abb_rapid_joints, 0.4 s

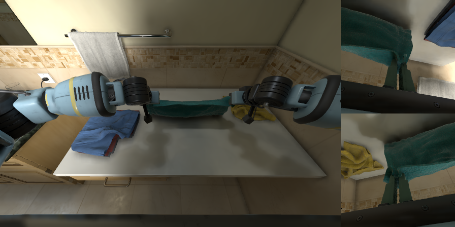R joints 119 59 -98 113 -128 62 65, 602 -291 986, 68 1 -73, -1 100 1, 6. L joints 113 30 -90 106 45 -80 -99, 607 100 985, 69 0 -73, 0 100 0, 6. Torso joints 421. Base. Head 0 46. Camera 187 0 1330, 70 0 -72, 0 -100 0
T_ROB_R: MoveAbsJ [119.2,59.1,-97.8,113.1,-127.8,62.1,65.0], vmax, fine, tool0;
T_ROB_R: g_MoveTo 6.1;
T_ROB_L: MoveAbsJ [112.6,29.8,-90.0,106.2,44.8,-80.3,-99.5], vmax, fine, tool0;
T_ROB_L: g_MoveTo 6.1;
Set_torso [421.1];
Set_base [0.0,0.0,0.0];
Set_head [0.1,45.7];

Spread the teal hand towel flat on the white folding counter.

T_ROB_R: MoveAbsJ [119.2,62.0,-100.8,118.8,-127.8,63.3,67.6], vmax, fine, tool0;
T_ROB_R: g_MoveTo 7.1;
T_ROB_L: MoveAbsJ [111.5,30.7,-91.9,111.6,46.1,-83.0,-95.5], vmax, fine, tool0;
T_ROB_L: g_MoveTo 7.3;
Set_torso [420.0];
Set_base [0.0,-0.2,0.0];
